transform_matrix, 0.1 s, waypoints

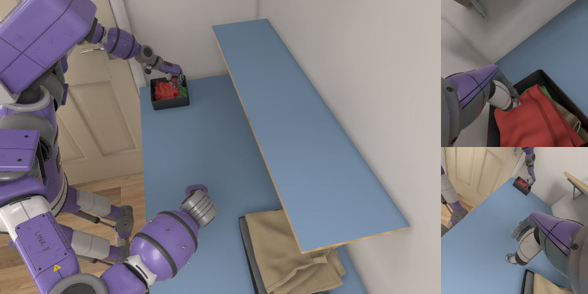R 414 -196 913, 0 0 -100, 7 100 0, 39, tips 15 20 124, 21 74 125, 4 74 125, -13 75 122. L 445 549 824, 10 0 -99, -99 2 -10, 0, tips 14 -36 124, 19 -51 126, 4 -50 126, -12 -47 122. Base. Camera 416 -625 1700, 13 64 -76, 97 -23 -3
right matrix: -0.997 0.071 -0.004 0.414 0.071 0.997 -0.001 -0.196 0.004 -0.002 -1.000 0.913; gripper: 0.039; thumb: 0.015 0.020 0.124; index: 0.021 0.074 0.125; middle: 0.004 0.074 0.125; ring: -0.013 0.075 0.122
left matrix: -0.021 -0.994 0.103 0.445 -1.000 0.022 0.002 0.549 -0.004 -0.103 -0.995 0.824; gripper: 0.000; thumb: 0.014 -0.036 0.124; index: 0.019 -0.051 0.126; middle: 0.004 -0.050 0.126; ring: -0.012 -0.047 0.122
base: 0.000 0.000 0.000

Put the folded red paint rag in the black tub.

right matrix: -0.998 0.068 0.004 0.414 0.068 0.998 0.006 -0.197 -0.004 0.006 -1.000 0.913; gripper: 0.040; thumb: 0.015 0.019 0.124
left matrix: -0.021 -0.994 0.104 0.446 -1.000 0.021 0.002 0.549 -0.004 -0.104 -0.995 0.824; thumb: 0.016 -0.051 0.118; index: 0.020 -0.041 0.122; middle: 0.004 -0.047 0.123; ring: -0.012 -0.049 0.122
